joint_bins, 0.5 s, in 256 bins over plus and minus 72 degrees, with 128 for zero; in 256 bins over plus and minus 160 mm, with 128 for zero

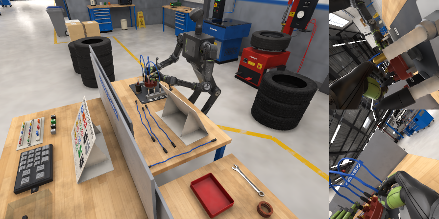R joints -4 33 -21 108 7 3 112, 482 -132 956, 42 91 5, 91 -42 2, 10, tips 15 33 125, 25 56 125, 7 58 125, -10 43 55, -22 42 51. L joints 16 24 -21 102 94 -41 -144, 533 56 980, 91 -41 -10, 41 91 -5, 7, tips 10 -35 123, 16 -59 125, 4 -57 125, -10 -43 56, -22 -42 51. Torso joints 457. Base. Camera 1068 1428 1708, -36 -72 -59, -90 44 0

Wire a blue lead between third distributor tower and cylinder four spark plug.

128 128 128 128 128 128 128 0 128 128 128 128 128 128 128 128 128 128 128 128 128 128 128 128 128 128 129 127 128 128 0 128 128 128 128 128 128 128 128 128 128 128 128 128 128 128 128 128 128 128
